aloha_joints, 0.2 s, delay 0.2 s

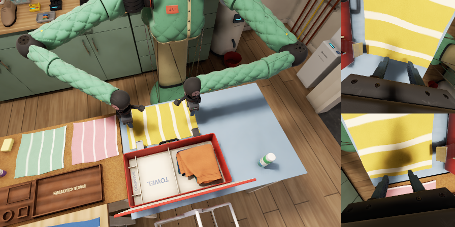R joints 74 73 -89 123 78 -81 -39, 606 -391 911, 0 0 -100, 100 0 0, 51. L joints 78 25 -93 114 76 -87 -1, 614 -58 907, 1 1 -100, -100 0 -1, 49. Torso joints 715. Base. Camera 1119 -261 1836, -48 9 -87, 23 97 -3
[1.357, 0.445, -1.626, 1.995, 1.320, -1.522, -0.009, 0.45, 1.291, 1.269, -1.545, 2.144, 1.362, -1.407, -0.681, 0.47, 0.715, 0.000, 0.000, 0.000]

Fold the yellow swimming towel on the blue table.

[1.349, 0.445, -1.630, 2.003, 1.313, -1.520, -0.001, 0.45, 1.291, 1.269, -1.545, 2.144, 1.362, -1.407, -0.681, 0.47, 0.715, 0.000, 0.000, 0.000]
